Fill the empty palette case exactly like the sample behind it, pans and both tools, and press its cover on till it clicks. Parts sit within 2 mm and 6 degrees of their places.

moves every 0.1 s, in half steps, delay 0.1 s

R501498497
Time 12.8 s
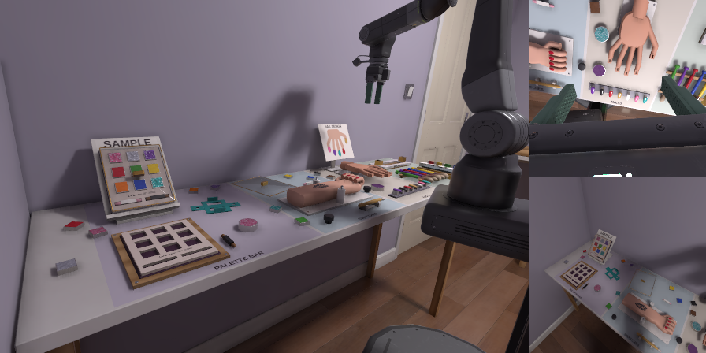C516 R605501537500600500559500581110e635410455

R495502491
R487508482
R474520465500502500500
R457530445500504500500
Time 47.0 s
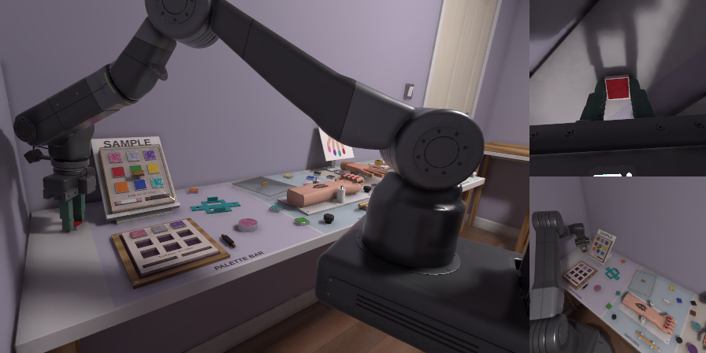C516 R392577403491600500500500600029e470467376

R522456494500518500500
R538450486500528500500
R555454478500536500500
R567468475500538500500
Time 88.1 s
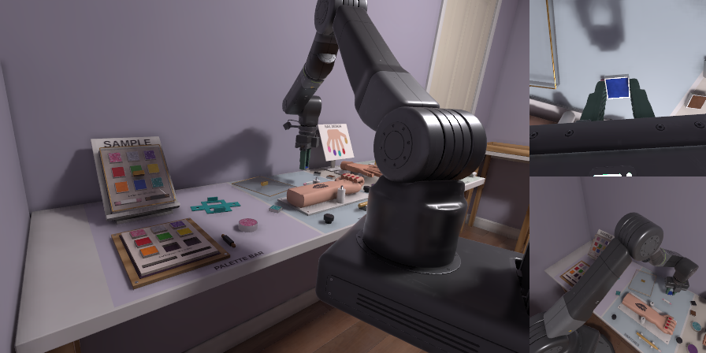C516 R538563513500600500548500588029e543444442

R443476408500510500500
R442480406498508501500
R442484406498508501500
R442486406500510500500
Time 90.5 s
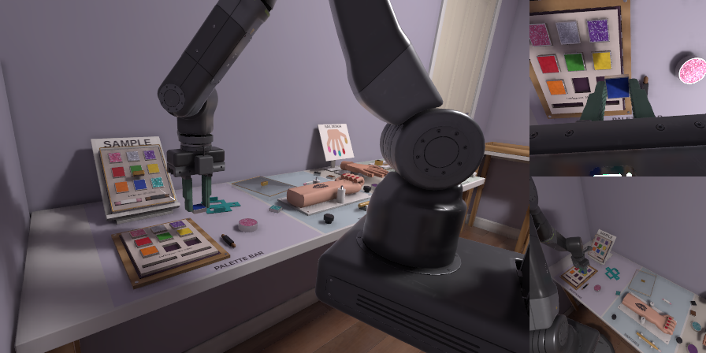C516 R464562392500600500579500561029e507425370

R460538435500504500500
R472540454
R485536476
R496526493
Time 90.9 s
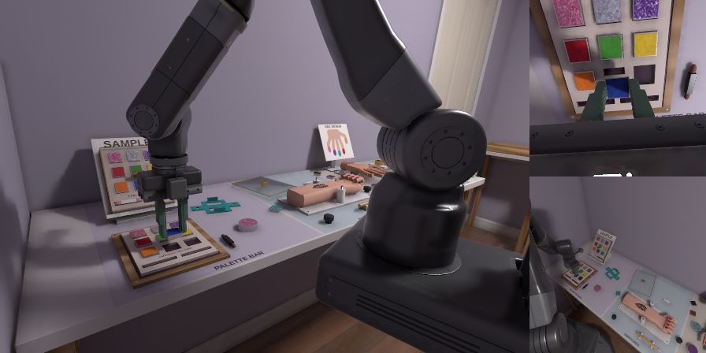C516 R457571381501600501580499560029e498431364

R502512499
hold
hold
hold
hold
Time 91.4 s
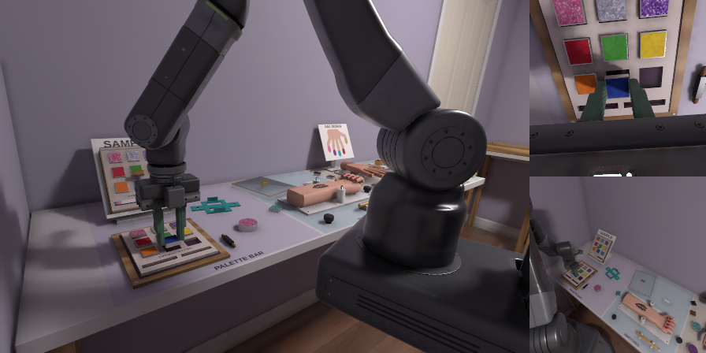C516 R457572381500600500580499560029e497432364

hold
R505498504
hold
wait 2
R501506502
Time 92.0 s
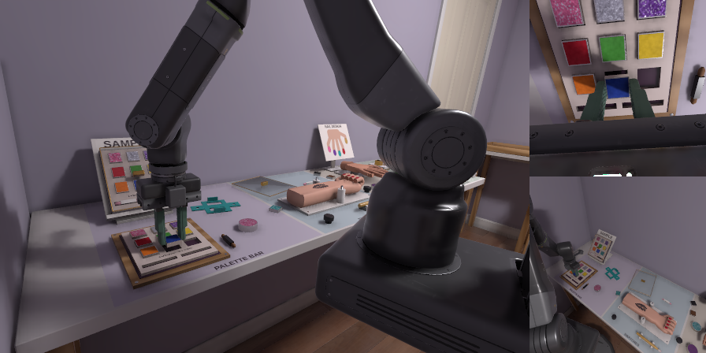C516 R457572381500600500580500560029e497432364

R501512502
R501512502
R501508502
R501508502
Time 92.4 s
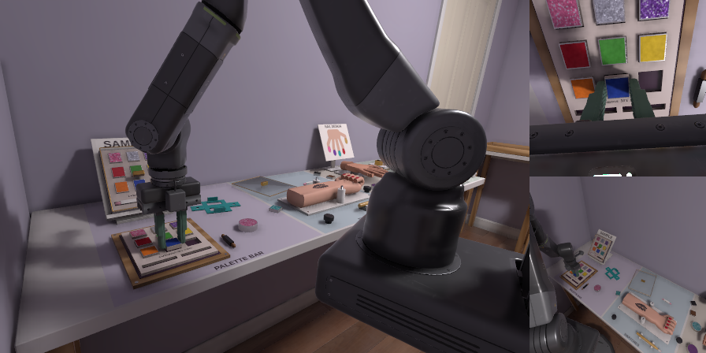C516 R457575381500600500580499560029e495434364

R503508501
hold
hold
R503496501
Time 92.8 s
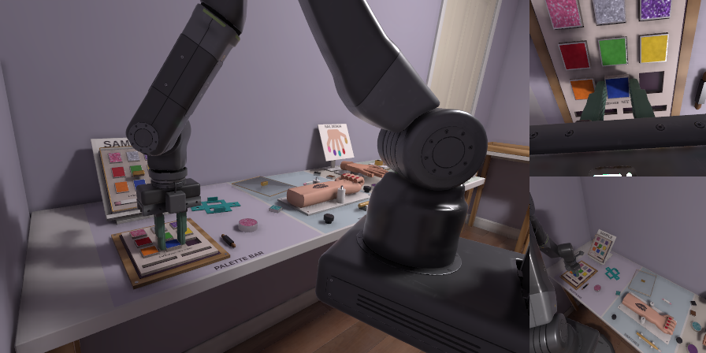C516 R457576381500600500580500560029e494434364

R503484501
hold
hold
hold
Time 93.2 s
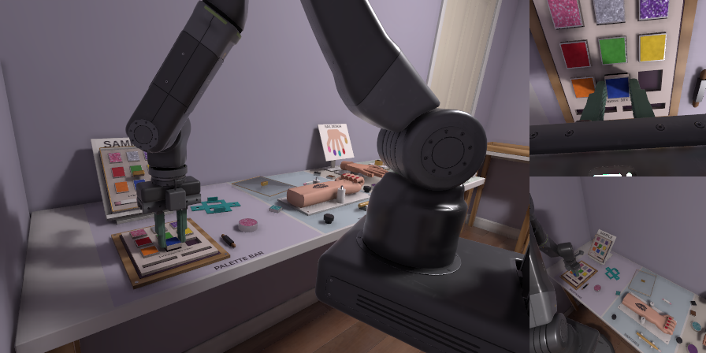C516 R457574381500600500580499560029e496433364

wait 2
R502500499
R502504499
R503506501
R503506501
hold
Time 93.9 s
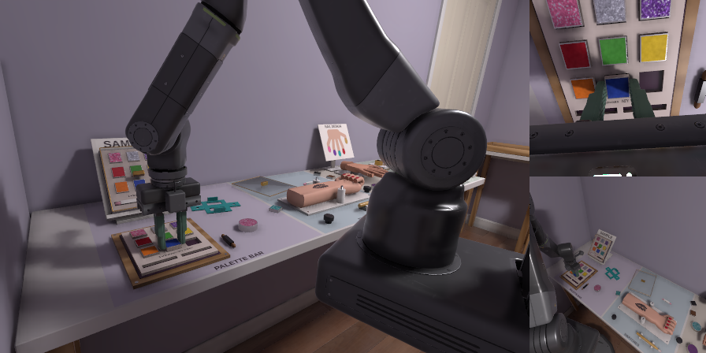C516 R457575381500600500580499560029e495434364

hold
hold
R503498501498500501510
R503498501498500501505
hold
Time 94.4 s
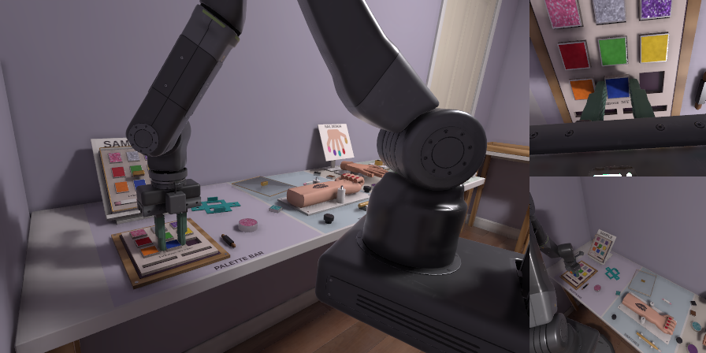C516 R457576381500600500580500560029e495434365

hold
hold
hold
R503490501
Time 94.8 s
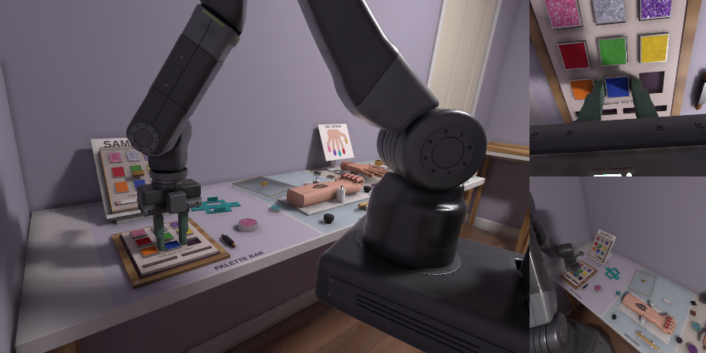C516 R457576381500600500580500560034e495434365

R503474501500498500500
R514460515501494502504
R535448537501488502500
R553450556500484500500
